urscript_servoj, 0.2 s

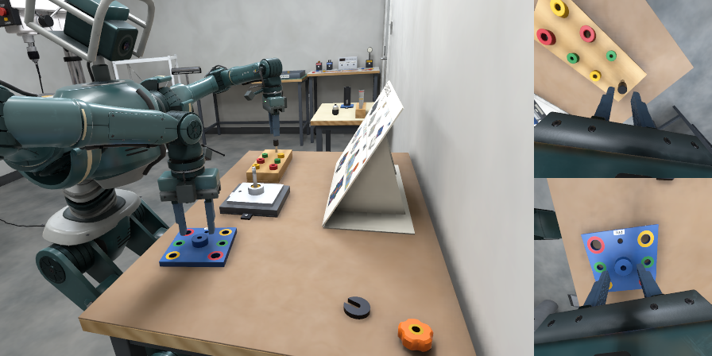R joints 123 51 -120 131 -77 75 -32, 334 -190 51, 0 -1 -100, 97 26 -1, 48. L joints 130 80 -118 117 -79 98 -115, 362 375 107, 0 0 -100, -50 87 0, 30. Torso joints 276. Base. Camera 658 -741 395, -27 89 -37, 96 26 -7
servoj([2.1397, 0.8952, -2.0988, 2.2892, -1.3464, 1.3089, -0.5618]) # right
rq_move(145) # right
servoj([2.2770, 1.4030, -2.0559, 2.0370, -1.3757, 1.7067, -2.0005]) # left
rq_move(185) # left
set_torso([0.276])
set_base([0.000, 0.000, 0.0000])

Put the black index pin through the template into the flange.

servoj([2.1019, 0.8918, -2.1148, 2.2948, -1.3985, 1.2724, -0.5444]) # right
